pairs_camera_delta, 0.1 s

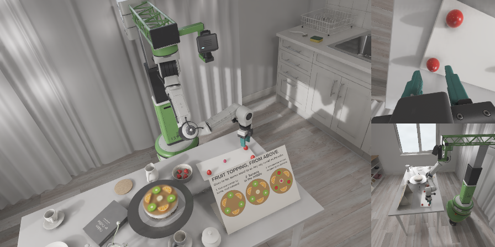R 374 118 1620, 16 78 61, -65 55 -53, 43. Base. Camera 1199, -16 -78 -60

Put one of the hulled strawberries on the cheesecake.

position x=+3 y=+14 z=+9 rotation rx=+0.1 ry=+0.1 rz=+0.0 | base forward=+0 left=+0 turn_left=+0.0
